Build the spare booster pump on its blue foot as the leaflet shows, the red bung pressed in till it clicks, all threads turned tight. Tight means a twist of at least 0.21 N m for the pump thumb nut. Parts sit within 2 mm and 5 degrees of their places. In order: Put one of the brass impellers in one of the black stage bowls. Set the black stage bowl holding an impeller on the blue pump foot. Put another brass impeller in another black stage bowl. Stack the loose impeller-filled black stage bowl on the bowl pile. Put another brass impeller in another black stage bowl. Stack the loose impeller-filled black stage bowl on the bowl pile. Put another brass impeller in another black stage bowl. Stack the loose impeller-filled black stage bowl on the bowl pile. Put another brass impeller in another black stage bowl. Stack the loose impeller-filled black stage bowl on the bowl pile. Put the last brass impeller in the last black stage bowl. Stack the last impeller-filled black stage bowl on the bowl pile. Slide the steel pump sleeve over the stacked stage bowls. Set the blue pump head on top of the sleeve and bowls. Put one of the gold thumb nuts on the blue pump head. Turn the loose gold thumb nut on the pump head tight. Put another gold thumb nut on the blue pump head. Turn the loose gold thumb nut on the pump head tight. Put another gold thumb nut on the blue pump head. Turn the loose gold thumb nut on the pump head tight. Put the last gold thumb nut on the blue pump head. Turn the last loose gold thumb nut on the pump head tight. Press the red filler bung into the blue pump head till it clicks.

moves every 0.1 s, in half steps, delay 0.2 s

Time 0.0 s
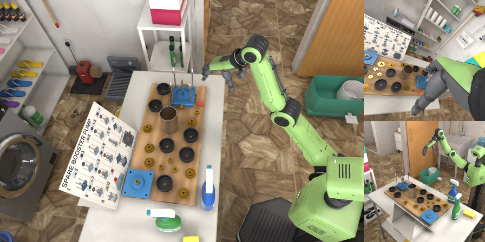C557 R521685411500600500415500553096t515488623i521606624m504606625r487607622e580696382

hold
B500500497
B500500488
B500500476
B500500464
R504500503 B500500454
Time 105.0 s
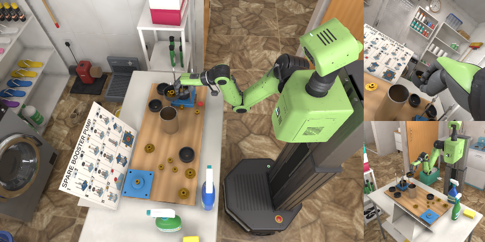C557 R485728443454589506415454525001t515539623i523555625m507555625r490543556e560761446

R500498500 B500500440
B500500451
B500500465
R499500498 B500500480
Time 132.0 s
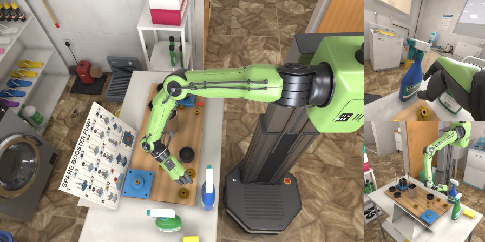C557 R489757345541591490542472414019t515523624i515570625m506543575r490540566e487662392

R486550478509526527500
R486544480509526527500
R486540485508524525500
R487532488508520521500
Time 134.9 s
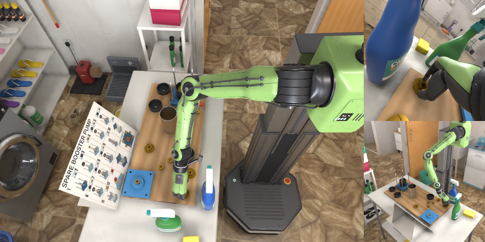C557 R482787339499600496484495401015t515526624i515567625m506543575r490540566e500681403

Rt501509498i501491498m500500497r500500497
Rt500508498i500492498m500500497r500500497
Rm500500497r500500497
Rt500508498m500500497r500500497
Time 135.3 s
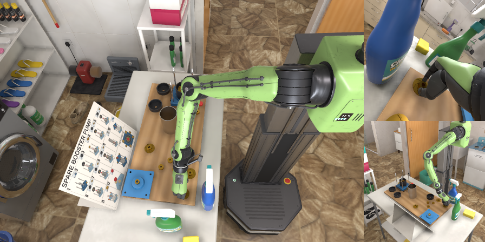C557 R482787339499600496484495401009t516530623i516564624m506544572r490540563e500681403

Ri501493498m500500497r500500497
Rm500500497r500501497
Ri501492498m500500497
Rt500509498i502491498m500500497r500501498
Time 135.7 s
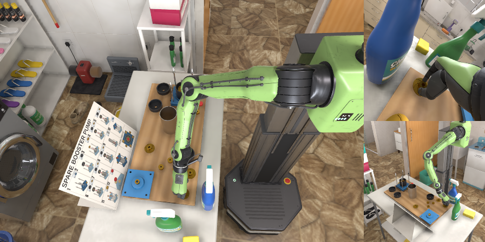C557 R482787339499600496484495401009t516530623i515564624m507544568r490540560e500681403

Rt500510498i502490498m500500497r500501498
hold
Rt500511497i501489497m500501498r500501499
hold
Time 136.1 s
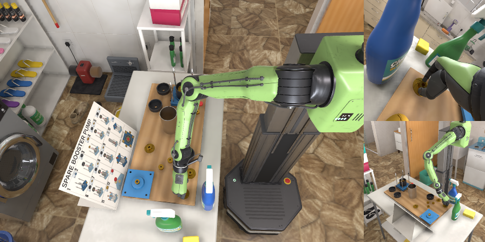C557 R482787339499600496484495401008t516531624i516564625m507544564r490542557e500681403

hold
R500492500500494500500
R498484501500486500500
R493472499497478499500
R489464496496472497500
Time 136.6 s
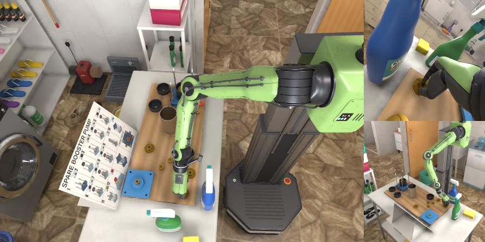C557 R482787339499600495486495401008t515531624i515564625m507545563r490543556e500680403

R482456496496468496500
R476452497494468492500
R472446494492468488500
R470440495491468487500
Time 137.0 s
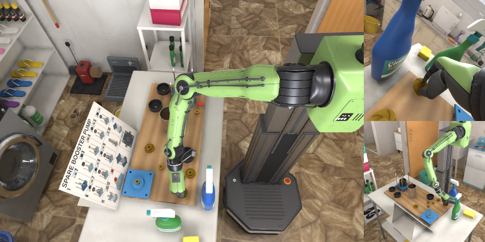C557 R479780338502600493505493400008t515531624i515564625m507545563r490543556e494673399

R469434496490468485500
R470428497492470484500
R473422500494470483500
R474416502495470485500
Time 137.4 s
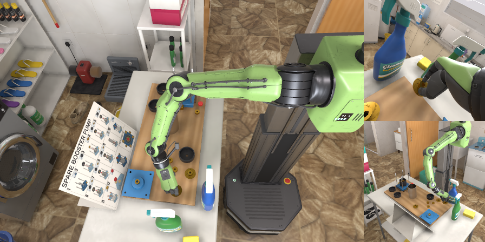C557 R473767337514598488528485405008t515531624i515564625m507545563r490543556e488665392

R477412503495470485500
R481408503495470482500
R484406504498472483500
R487410505499474485500
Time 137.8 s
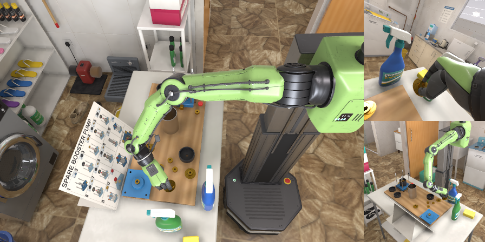C557 R468749337528595489546477414008t515531624i515564625m507545563r490543556e484658383

R491430505501480488500
R497452504500486491500
R502474504
hold
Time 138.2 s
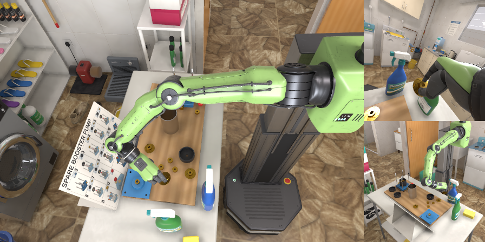C557 R464731338539592494558470424008t515531624i515564625m507545563r490543556e482653376

hold
hold
B500500497
B500500490
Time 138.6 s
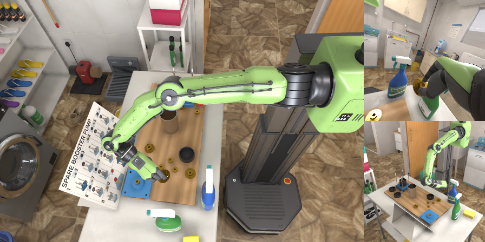C557 R465728338542591495560469426008t515531624i515564625m507545563r490543556e482652375

B500500478
B500500466
R500500504 B500500455
B500500446
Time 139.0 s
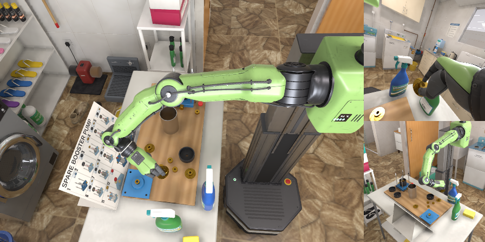C557 R463728344541591494557469424008t515531624i515564625m507545563r490543556e482652378

R500498504 B500500438
B500500431
B500500427
B500500423
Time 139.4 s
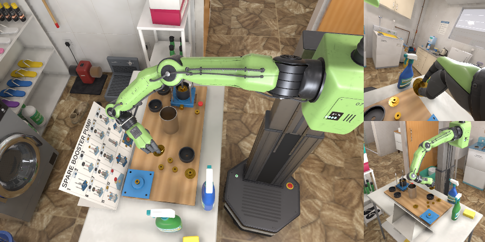C557 R458728370540591487543469415008t515531624i515564625m507545563r490543556e483652398

B500500421
B500500421
B500500422
Rt499511497i502488497r500501499 B500500426
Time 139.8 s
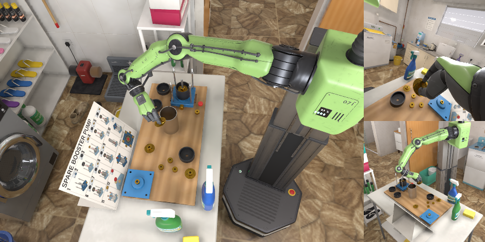C557 R460728410535591477520469407008t515531624i515564625m507545563r490543556e492652434

B500500431
B500500438
B500500446
B500500456
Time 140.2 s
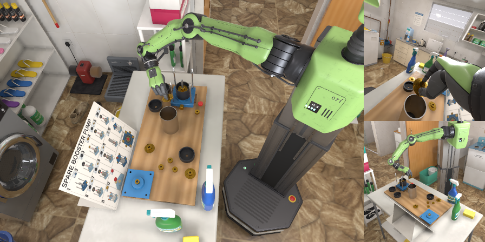C557 R467728437530591471502469405008t514531624i515563625m507545563r490543555e502652452

B500500467
R500500496502500499500 B500500478
B500500489
R497498495
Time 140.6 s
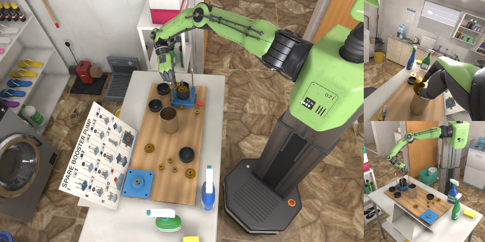C557 R476728455526591467490469406008t514531624i515563625m507545563r490544555e514652468

R498498496
hold
hold
hold
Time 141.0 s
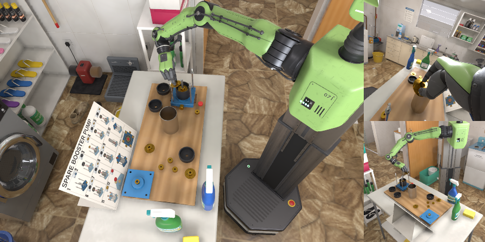C557 R476728455526591467489469405008t514531624i515563625m507545563r490544555e514652468

hold
hold
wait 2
R499500498
R493506495502504504500t502511497
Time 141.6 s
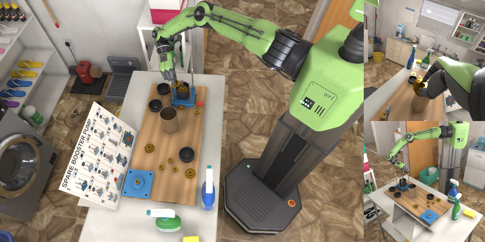C557 R476728455526591467489469405008t514531624i515563625m507545563r490544555e514652468

R481516489504508507500
R466528481505516513500
R453536474506522517500
R444540470508526521500
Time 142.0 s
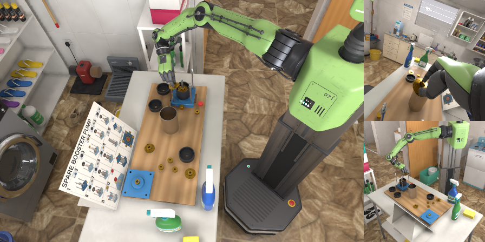C557 R473731453521592468486470405008t515531624i515563625m507545563r490544555e514652468

R439538468508528521500
R437534469508528521500
R437530469508530521500
R437526469507530519500
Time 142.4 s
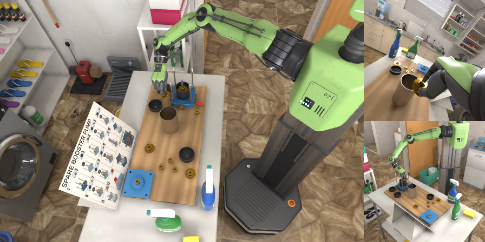C557 R458740446500596472471473408008t516530624i515563625m507545563r490544555e516656469

R438522471505532520500
R439516473505532518500
R439512473506532517500
R444510473505532515500
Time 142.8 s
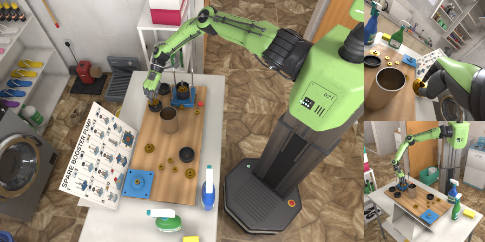C557 R446744440484596477456472415008t516530624i515563625m507545563r490544555e517659469

R449508470503534514500
R459512467502534513500
R470514463503534510500
R485520458503536505500
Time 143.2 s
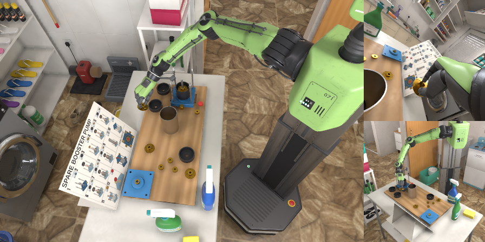C557 R434746435470594486440469426008t516530624i515563625m507545563r490544555e518664468

R500524451500536504500t499511497
R518528442500532500500
R535532437498530496500
R552532434498528492500
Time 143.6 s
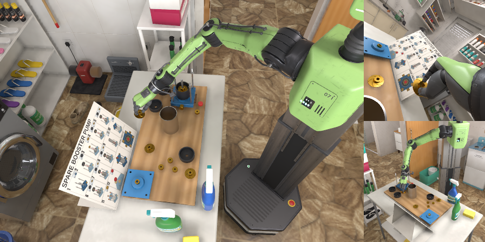C557 R432751426464593495424467444008t515530624i515563625m507545563r490544555e522672467

R564528432497524490500
R576524433496520488500
R581520434495518487500
R584512440497516486500
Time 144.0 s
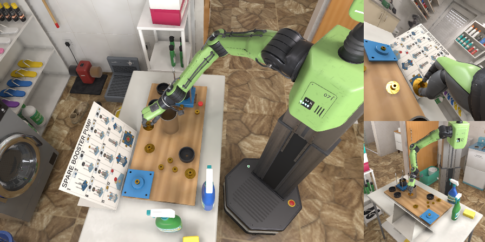C557 R444758411470595500412472461008t515530624i515563625m507545563r490544555e528684465

R587508442496514484500
R588504444496514484500
R592504447498512483500
R593510449497508481500
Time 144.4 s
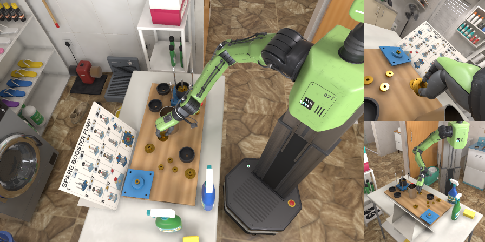C557 R462760398480598501406481472008t515530624i515563625m507545563r490544555e537695462

R588522453497504481500
R569546463496498484500
R547566474499490489500
R529568486499488494500
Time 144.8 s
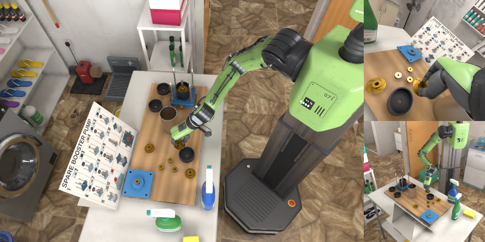C557 R482765387494600499403494477008t515530624i515563625m507545563r490544555e552708454

R515558495499488498500
R507538501
R503520501500496500500
hold
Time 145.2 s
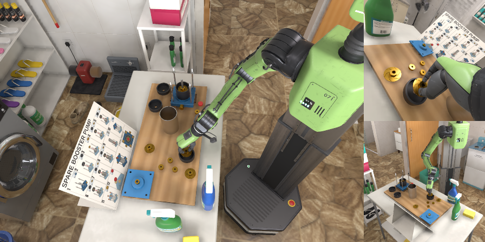C557 R486777386497600499405497469008t515531624i515563625m507545563r490544555e558712449

hold
hold
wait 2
R500504500497504499500
R500510500496508497500t502511497
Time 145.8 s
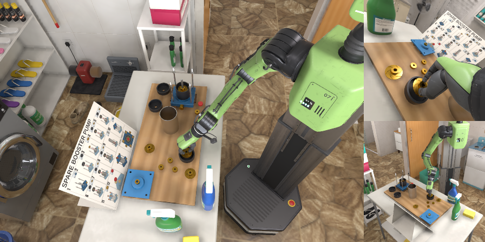C557 R486778386497600499405497469008t515531624i515563625m507545563r490544555e558713448

R498516501496508496500
R498522501496508496500
R500524500
R500522500499500498500
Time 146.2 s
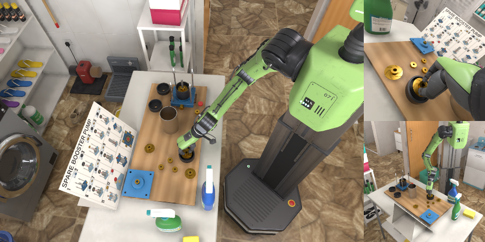C557 R486781386499600496404498473009t516530624i515563625m507545563r490544555e559714447

R499516498500498500500
R500508500
R500502500
Rt500511497
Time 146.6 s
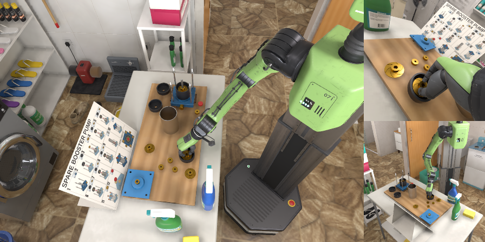C557 R486785386500600496403499474009t516530624i515563625m507545563r490544555e559715445

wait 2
Rt500506499i501494499
Rt501500500i500499500
R500500500t500498500i500501500
Rt500497500i500503500
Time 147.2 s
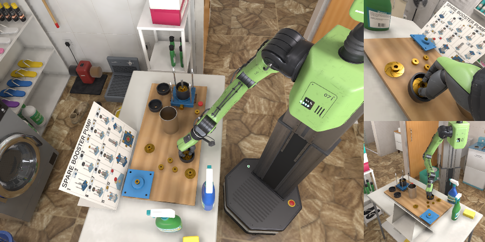C557 R486786386500600496403499474009t516530624i515564625m507545563r490544555e559715445

hold
hold
Rm500499505r500498504
Ri500501500m500499506r500499505
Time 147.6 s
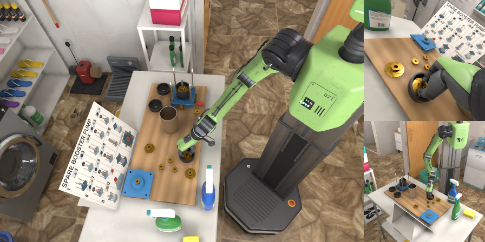C557 R486786386500600496403499474013t516527624i515566625m507545563r490544555e559715445

Rt499499500m500500507r500499505
Rr500499506
Rm499501504
Rr500499504
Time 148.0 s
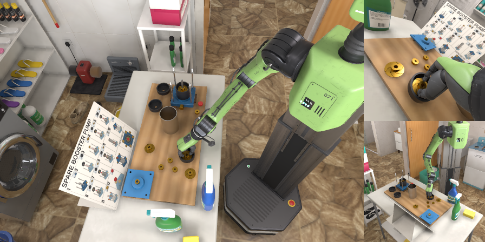C557 R486786386500600496403499474014t516527624i515568626m507544569r490542560e559715445

hold
R500490500m500500502r500499502
R500472500500502500500
R500460500500506500500
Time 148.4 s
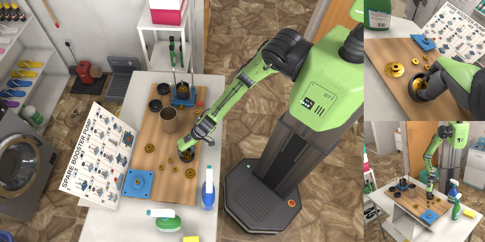C557 R486785386500600496403498474015t515526624i516568626m506544572r490541565e559715445

R502456499500506500500m500499501
R502466499502504499500
R500480500502504499500
R500490500500502500500
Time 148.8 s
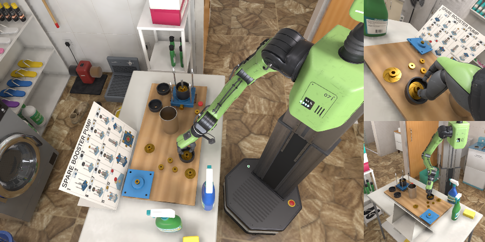C557 R486776386499600496403499478015t515526624i516568626m506543574r490540566e558712449

hold
hold
hold
Rt500498500i500502500m500500501
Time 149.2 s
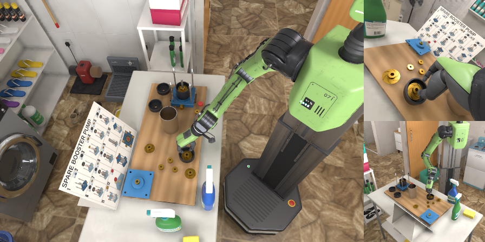C557 R486775386499600496402499478014t515526624i516568626m506543574r490540566e557712449

Rt500491502i500511502m500501511
Rt500478502i503524502m499512533
Rt500469500i504528500m498542547
Rt500471497i505524497m498553539
Ri506516497m501550518
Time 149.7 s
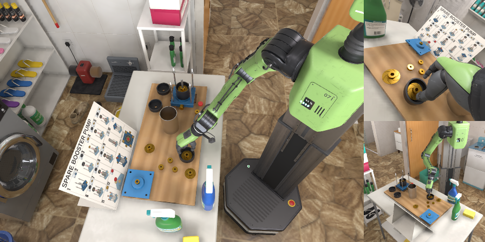C557 R486775386499600496402499478051t515506627i518590628m505554608r490540566e557712449

Rm502526502
Rt500497499m502513499
hold
hold
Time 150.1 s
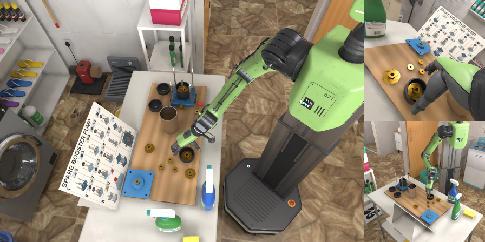C557 R486775386499600496402499478096t515489623i523605625m506603625r490540566e557712449

hold
R515492503500498500500t500511501i500493500m500493500
R529484508500492500500t500516501i500488500m500488500
R531484509496484506500t500515501i500488500m500488500
R526492507492476511500t500513500i500488500m500488500
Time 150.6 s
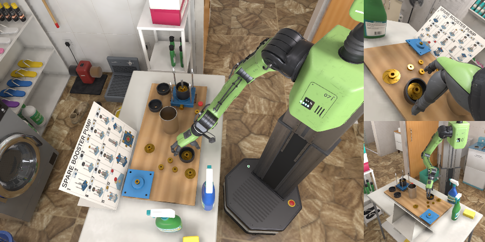C557 R487775386500600496402499478096t515490624i524603625m506605625r490540566e558711450

R516506505488472513500t500514500i500487500m500488500
R504516503488470515500t500514500i500487500m500488500
R497520504488472517500t500513500i500488500m500488500
R496520506487472518500t500510500i500488500m500488500
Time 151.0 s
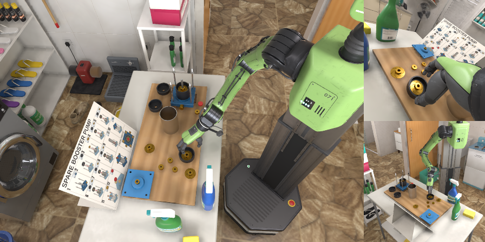C557 R492773387494599491408491463063t515509624i523586625m506589625r490540566e560706458

R498518510485472519500t500509500i500488500m500488500
R501514515485474519500t500509500i500488500m500488500
R505510518485474519500t500508500i500495500m500489500
R507508519486474521500t500503500i500496500m500495500
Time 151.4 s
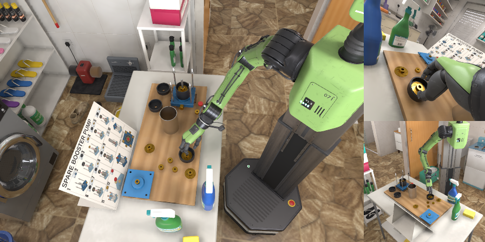C557 R491777388484596479420475446034t515523624i524570625m506574625r490540566e561703461

R506504517488480517500m500499500
R507500514490486512500t500504499i500496499m500498499r500500499
R507498510493490508500t500502500i500499500m500498500r500501500
Rt500504499i500498499m500497499r500500499
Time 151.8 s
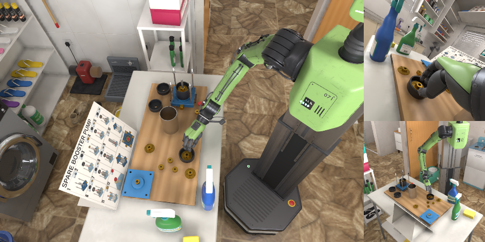C557 R492779392476591466435459436020t515529625i524563625m506565625r490540566e560701463

R501500502t500499500i500501500m500501500r500500501
R500500500500500500500t500499500m500499500
Ri500501501m500500501
hold
hold
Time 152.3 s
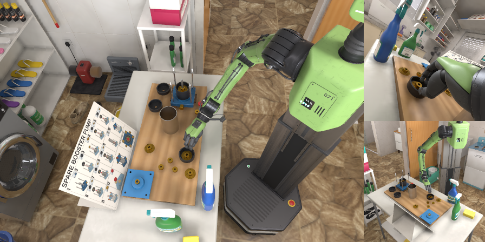C557 R493778393475589462440455434016t515531624i524562625m506562625r490540567e560700464

Rr500500499
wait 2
R502514499500504500500
R504530498500508500500
R503534496500508500500
R503530496500508500500
R501520497
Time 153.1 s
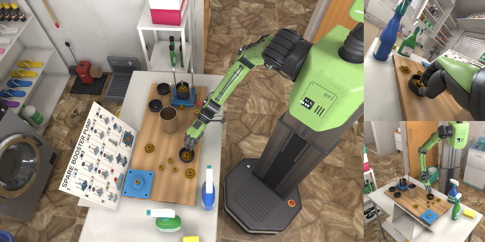C557 R493782393474589463438455436016t515531624i524562626m506562626r490540566e562703462

R500512500
hold
R500502500500500500500
Rt500503501i500495500m500495500
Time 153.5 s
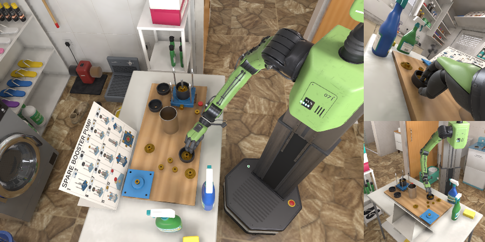C557 R493786393472589463435454439016t515531624i524562626m506562626r490540566e564706458

Rt500504501i500494500m500494500
Rt500505500i500494500m500494500
Ri500498499m500498499
Rt500508498i499496499m500496499r500500499
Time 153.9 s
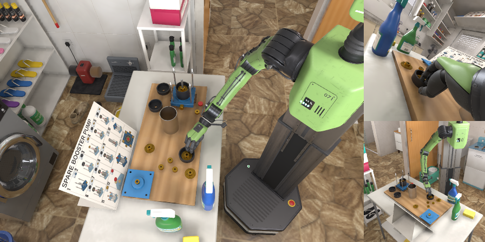C557 R493786393472589463435454439011t515533625i524559626m506559626r490540566e564706458

Rt500502500i500499500m500499500r500500501
hold
Rt501504499i500498499m500498499r500500499
Rt501506497i499497498m500497498r500500497
R500498500t501506498
R499484498500498500500t501509496i499496498m500496497r500500497
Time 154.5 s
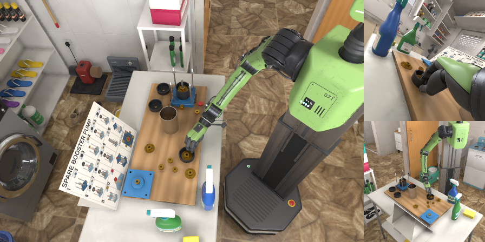C557 R493786393472589463435454439003t515538624i524556625m506555625r490540565e564706458

R495470494498494501500t501510497i499496499m500495498r500500497
R486462482
R478458466i499495498r500500497
R471452447500502500500i499494498
